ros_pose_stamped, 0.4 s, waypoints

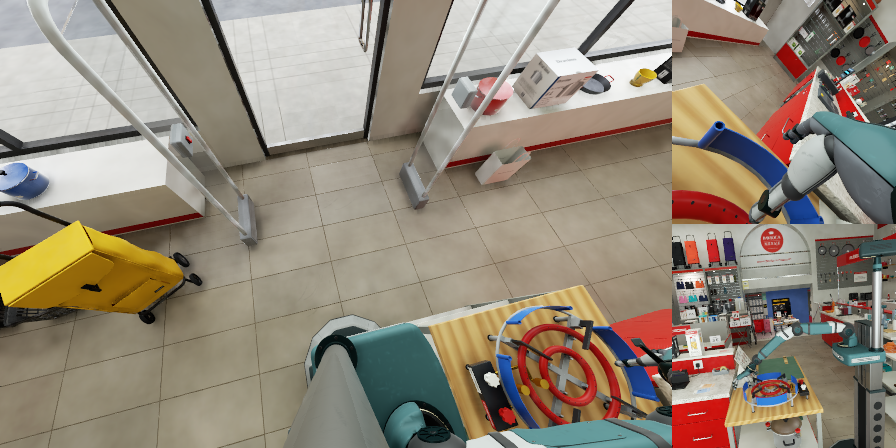R 824 -56 125, 7 -8 -99, 100 2 7, 96, tips 15 -12 123, 21 101 126, 4 106 125. Base. Head 77 66. Camera -47 231 921, 9 40 -91, 98 -22 0
pose: {position: {x: 0.8241, y: -0.0556, z: 0.1255}, orientation: {x: 0.701, y: 0.711, z: -0.004, w: 0.055}}
gripper: {position: 0.0960}
thumb: {thumb_x: 0.0151, thumb_y: -0.0120, thumb_z: 0.1230}
index: {index_x: 0.0207, index_y: 0.1011, index_z: 0.1257}
middle: {middle_x: 0.0038, middle_y: 0.1061, middle_z: 0.1252}
base: {forward: 0.0000, left: 0.0000, turn_left: 0.000}
head: {pan: 1.349, tilt: 1.149}

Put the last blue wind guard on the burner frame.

pose: {position: {x: 0.8065, y: -0.0885, z: 0.1654}, orientation: {x: 0.717, y: 0.694, z: -0.001, w: 0.064}}
thumb: {thumb_x: 0.0150, thumb_y: -0.0122, thumb_z: 0.1230}
index: {index_x: 0.0209, index_y: 0.1055, index_z: 0.1236}
middle: {middle_x: 0.0039, middle_y: 0.1068, middle_z: 0.1254}
base: {forward: -0.0001, left: 0.0000, turn_left: 0.000}
